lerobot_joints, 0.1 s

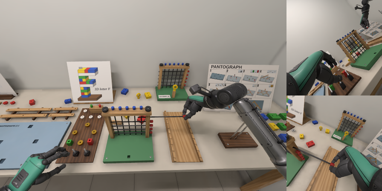R joints 22 37 -14 116 43 -84 35, 483 -190 935, -12 29 -95, 99 1 -12, 2, tips 16 35 124, 17 58 126, 6 45 62, -10 43 56, -22 42 51. L joints -37 2 36 120 112 -56 -93, 320 305 873, 67 -34 -66, -58 31 -75, 36, tips 19 -16 126, 21 -67 126, 4 -67 125, -9 -33 68, -20 -33 62. Torso joints 289. Base. Head 0 35. Camera 123 0 1354, 77 0 -64, 0 -100 0
{"right_j1.pos": 22.0, "right_j2.pos": 37.0, "right_j3.pos": -13.8, "right_j4.pos": 115.9, "right_j5.pos": 43.2, "right_j6.pos": -84.4, "right_j7.pos": 35.2, "right_grip.pos": 2, "right_thumb_x.pos": 16.2, "right_thumb_y.pos": 34.8, "right_thumb_z.pos": 124.1, "right_index_x.pos": 16.7, "right_index_y.pos": 57.8, "right_index_z.pos": 126.0, "right_middle_x.pos": 6.3, "right_middle_y.pos": 45.1, "right_middle_z.pos": 62.4, "right_ring_x.pos": -10.2, "right_ring_y.pos": 42.8, "right_ring_z.pos": 55.6, "right_little_x.pos": -21.9, "right_little_y.pos": 41.6, "right_little_z.pos": 50.9, "left_j1.pos": -37.1, "left_j2.pos": 1.9, "left_j3.pos": 35.6, "left_j4.pos": 120.2, "left_j5.pos": 112.0, "left_j6.pos": -56.4, "left_j7.pos": -93.2, "left_grip.pos": 37, "left_thumb_x.pos": 19.3, "left_thumb_y.pos": -16.5, "left_thumb_z.pos": 126.3, "left_index_x.pos": 21.2, "left_index_y.pos": -67.3, "left_index_z.pos": 125.9, "left_middle_x.pos": 3.5, "left_middle_y.pos": -67.2, "left_middle_z.pos": 125.0, "left_ring_x.pos": -9.4, "left_ring_y.pos": -33.0, "left_ring_z.pos": 67.6, "left_little_x.pos": -19.8, "left_little_y.pos": -33.2, "left_little_z.pos": 61.9, "t1.pos": 289.4, "forward.pos": 0.0, "left.pos": 0.0, "turn_left.pos": 0.0, "pan.pos": 0.1, "tilt.pos": 35.3}

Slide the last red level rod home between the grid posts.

{"right_j1.pos": 25.2, "right_j2.pos": 32.4, "right_j3.pos": -20.1, "right_j4.pos": 116.7, "right_j5.pos": 37.6, "right_j6.pos": -86.2, "right_j7.pos": 40.0, "right_grip.pos": 0, "right_thumb_x.pos": 18.1, "right_thumb_y.pos": 45.4, "right_thumb_z.pos": 120.9, "right_index_x.pos": 18.0, "right_index_y.pos": 47.1, "right_index_z.pos": 122.5, "right_middle_x.pos": 6.3, "right_middle_y.pos": 45.2, "right_middle_z.pos": 62.3, "right_ring_x.pos": -10.4, "right_ring_y.pos": 43.1, "right_ring_z.pos": 55.2, "right_little_x.pos": -21.2, "right_little_y.pos": 40.9, "right_little_z.pos": 51.6, "left_j1.pos": -37.1, "left_j2.pos": 2.0, "left_j3.pos": 35.6, "left_j4.pos": 120.1, "left_j5.pos": 112.1, "left_j6.pos": -56.4, "left_j7.pos": -93.2, "left_grip.pos": 37, "left_thumb_x.pos": 19.4, "left_thumb_y.pos": -16.3, "left_thumb_z.pos": 126.3, "left_index_x.pos": 21.2, "left_index_y.pos": -67.1, "left_index_z.pos": 125.8, "left_middle_x.pos": 3.5, "left_middle_y.pos": -67.2, "left_middle_z.pos": 125.0, "left_ring_x.pos": -9.8, "left_ring_y.pos": -32.6, "left_ring_z.pos": 66.8, "left_little_x.pos": -18.8, "left_little_y.pos": -33.5, "left_little_z.pos": 62.1, "t1.pos": 289.4, "forward.pos": 0.1, "left.pos": 0.0, "turn_left.pos": 0.0, "pan.pos": 0.1, "tilt.pos": 35.3}
